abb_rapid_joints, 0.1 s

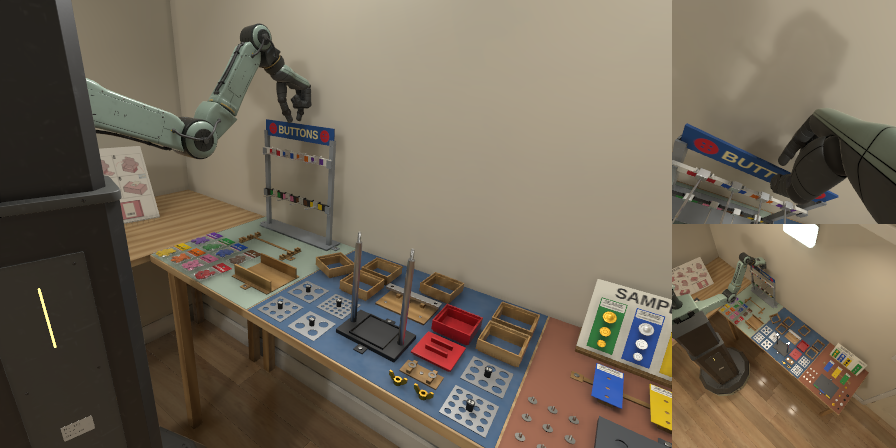R joints 76 62 83 -9 -103 6, 251 -731 431, -1 -10 -99, 5 -99 10, 7, tips 19 38 149, 21 74 150, 8 52 88, -14 48 79. Torso joints 598. Base. Camera -827 -32 552, 72 -60 -36, -63 -78 4
MoveAbsJ [75.8,61.7,83.0,-8.7,-102.6,5.8], vmax, fine, tool0;
g_MoveTo 6.6;
Set_thumb [19.0,37.5,148.8];
Set_index [20.9,74.3,150.2];
Set_middle [8.2,52.3,88.5];
Set_ring [-13.5,48.1,79.4];
Set_torso [597.6];
Set_base [0.0,0.0,0.0];

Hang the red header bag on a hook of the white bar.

MoveAbsJ [75.8,59.7,90.7,-8.9,-108.3,4.9], vmax, fine, tool0;
Set_thumb [19.0,37.6,148.8];
Set_index [20.9,74.7,150.2];
Set_middle [8.2,52.4,89.0];
Set_ring [-13.5,48.7,79.0];
